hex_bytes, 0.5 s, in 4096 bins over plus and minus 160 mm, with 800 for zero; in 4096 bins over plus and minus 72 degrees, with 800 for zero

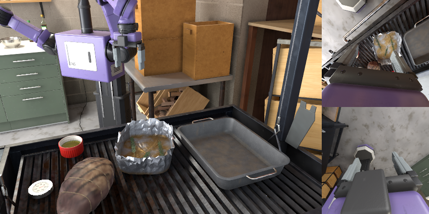R -933 239 1184, 0 100 0, -91 0 42, 94. L -125 267 984, 0 100 0, 91 0 -42, 94. Camera 578, -1 41 91, 100 2 0

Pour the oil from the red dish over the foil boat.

8038038048008008000007C97FB8AE79C87E87D000
